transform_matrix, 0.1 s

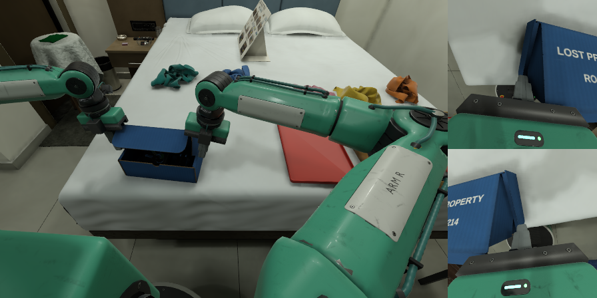R 514 -154 814, -1 20 -98, -5 -98 -19, 0. L 530 107 808, -7 -13 -99, -4 -99 13, 0. Base. Camera 99 -236 1262, 70 3 -72, 6 -100 2
right matrix: 0.998 -0.055 -0.014 0.514 -0.051 -0.979 0.195 -0.154 -0.024 -0.194 -0.981 0.814; gripper: 0.000
left matrix: 0.996 -0.045 -0.071 0.530 -0.053 -0.990 -0.127 0.107 -0.065 0.131 -0.989 0.808; gripper: 0.000
base: 0.000 0.000 0.000

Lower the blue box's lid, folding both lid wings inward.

right matrix: 0.990 -0.050 0.131 0.493 -0.064 -0.992 0.105 -0.158 0.125 -0.112 -0.986 0.862
left matrix: 0.996 -0.053 -0.072 0.531 -0.054 -0.999 -0.008 0.114 -0.072 0.011 -0.997 0.812
